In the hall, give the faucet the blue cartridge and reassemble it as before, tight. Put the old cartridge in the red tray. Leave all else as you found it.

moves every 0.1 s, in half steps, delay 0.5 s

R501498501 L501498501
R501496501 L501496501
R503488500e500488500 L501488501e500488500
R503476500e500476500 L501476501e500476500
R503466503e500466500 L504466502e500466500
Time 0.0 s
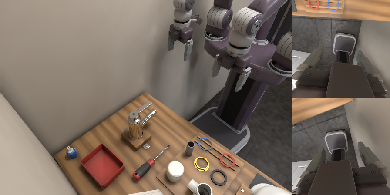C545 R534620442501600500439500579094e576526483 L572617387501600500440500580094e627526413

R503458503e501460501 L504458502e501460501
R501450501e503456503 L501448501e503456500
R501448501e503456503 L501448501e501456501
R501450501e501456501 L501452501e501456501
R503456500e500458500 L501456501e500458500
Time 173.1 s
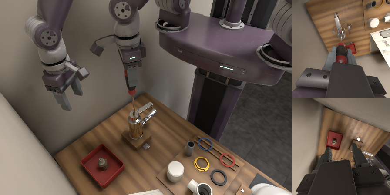C545 R438606356500600500528500596059e477502389 L486596367501600500529500404029e542498369

L498498504500384500500
L497498503501386501500
L496498501501386501500
L497498500501384501500
L499498499500384500500
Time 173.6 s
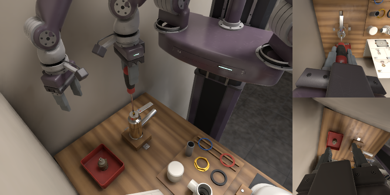C545 R438606356500600500528500596059e478502389 L486594367500600500561500421029e543496369

L499498499500384500500
L499498499501384501500
L499498496501384501500
L502498493501384501500
L503498494501384501500
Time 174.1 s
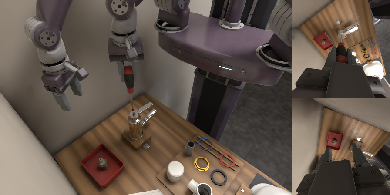C545 R438606356500600500528500596059e478502389 L484594368500600500598500519029e542497370

L503498494503386500500
L504498493501384499500
L506500495500384500500
L507500496501384501500
L509498497501384501500
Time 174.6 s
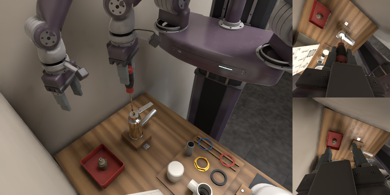C545 R438606356500600500528500596059e478502389 L483594366500600500525501597029e542498369

L510496499500386500500
L508496500500392500500
L506498500500434500500
L504498502500478500500
hold
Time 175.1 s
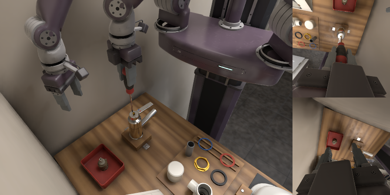C545 R438606356500600500528500596059e478502389 L483594365500600500424500565029e542498368

hold
L506502503501472501500
L507508504501448501500
L506512503500462500500
L504514502499496501500
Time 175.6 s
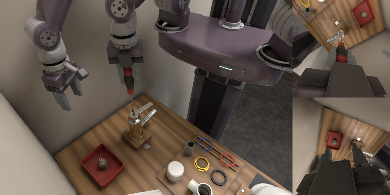C545 R438606356500600500528500596059e478502389 L484594365500600500400500497029e542498368

L503510500499546501500
L500506500499590501500
L499504501500608500500
L499504501500612500500
L500504503500614500500
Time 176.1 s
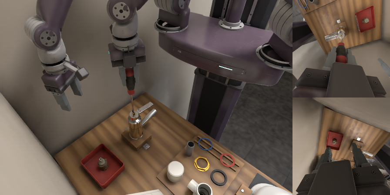C545 R438606356500600500528500596059e478502389 L485596365500600500404500473029e542498368

L500504503500612500500
L501504504500612500500
L501504504500614500500
L503504503500614500500
L504504504500612500500
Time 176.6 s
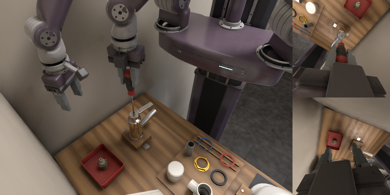C545 R438606356500600500528500596059e478502389 L484596365500600500412501547029e541499368

L504504504500612500500
L504504504500612500500
L506504503500612500500
L507504504500612500500
L508504503500614500500
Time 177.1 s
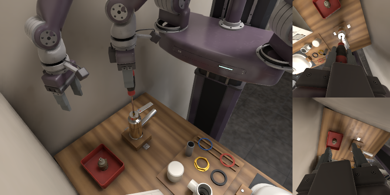C545 R438606356500600500528500596059e478502389 L484596366500600499499501600029e541499369

L508504500500614500500
L508504500500612500500
L508506500500612500500
L507506499500612500500
L507506499500612500500
